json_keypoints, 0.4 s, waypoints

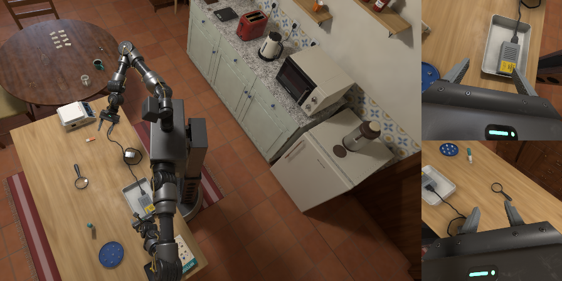R 429 -175 306, 39 67 -63, 92 -25 31, 54. L 214 331 165, 30 -54 -79, -88 -48 -1, 94. Base. Camera 57 659 1748, -17 -45 -87, -98 10 15
{"right": {"points": [381.9, -254.7, 382.1, 394.7, -165.6, 294.5, 462.8, -183.7, 317.4]}, "left": {"points": [178.1, 395.6, 259.7, 164.0, 303.9, 164.6, 263.9, 358.3, 165.4]}, "base": [0.0, 0.0, 0.000]}

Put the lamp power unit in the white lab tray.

{"done": true}
